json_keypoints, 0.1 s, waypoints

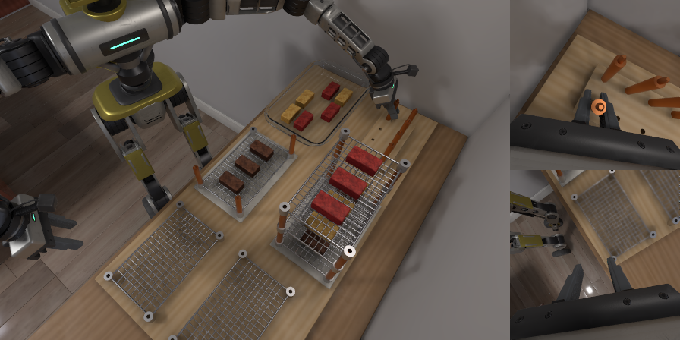R 428 -301 205, 1 34 -94, 100 -4 0, 42. L 515 652 64, 48 31 -82, 55 -84 0, 15. Base. Camera 840 -101 828, -44 28 -85, 56 83 -1
{"right": {"points": [426.5, -341.9, 318.0, 396.4, -300.0, 205.3, 458.8, -302.3, 205.1]}, "left": {"points": [457.2, 614.7, 161.9, 524.6, 637.7, 63.9, 505.7, 666.6, 63.7]}, "base": [0.0, 0.0, 0.000]}

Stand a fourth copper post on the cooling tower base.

{"right": {"points": [426.5, -341.5, 317.9, 396.5, -300.3, 204.9, 458.9, -301.7, 205.1]}, "left": {"points": [447.6, 606.2, 207.5, 513.5, 629.4, 109.4, 504.1, 647.1, 109.3]}, "base": [0.0, 0.0, -0.001]}
